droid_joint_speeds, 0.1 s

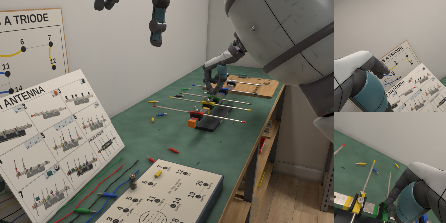R joints 80 38 -76 120 30 -95 86, 644 -55 136, 1 1 -100, 98 -20 1, 0, tips 15 53 149, 26 66 153, 9 55 91. L joints 34 58 28 114 69 -78 1, 625 549 452, 42 -7 -91, -89 16 -42, 119, tips 21 14 152, 30 -130 154, 6 -130 154. Torso joints 510. Base. Camera 286 1056 498, 42 -83 -37, -89 -45 0

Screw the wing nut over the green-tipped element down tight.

[-0.06, -0.13, 0.08, -0.06, -0.04, -0.37, 0.38, 0.97, 0.000, 0.000, 0.000, 0.000, 0.000, 0.000, 0.000, 0.000, 0.000, 0.00, 0.00, 0.00, 0.01, 0.00, 0.00, 0.01, 0.00, 0.000, 0.000, 0.000, 0.000, 0.000, 0.000, 0.000, 0.000, 0.000, 0.000, 0.000, 0.000, 0.00]
